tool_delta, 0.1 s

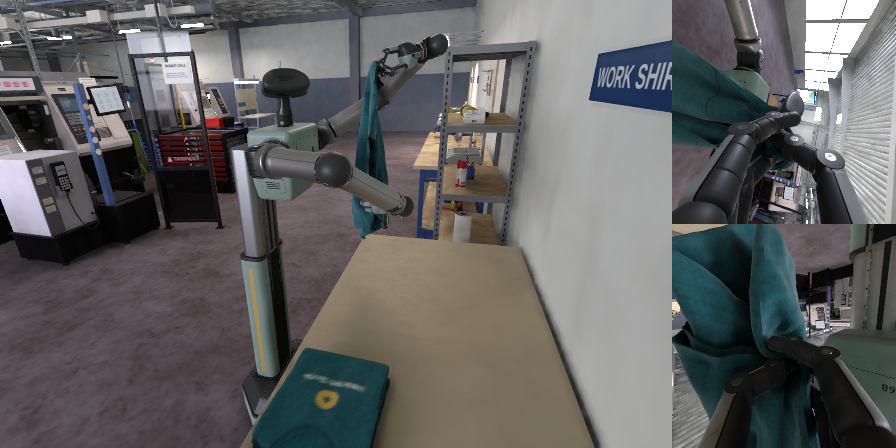R 114 442 1371, -44 19 88, -89 1 -45, 0, tips 0 6 138, 23 -8 140, 0 17 149, -23 -4 141. L 157 -60 1399, -94 26 -23, -25 -97 -6, 0, tips 0 -5 139, 23 8 140, 0 -19 150, -23 3 143. Base. Camera 822, -1 36 93, 100 3 0

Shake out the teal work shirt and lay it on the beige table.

R494504482509503497500t500514490i500499499m500472488r500496497 L496496488500511497500t500484489i500499500m500529488r500507496
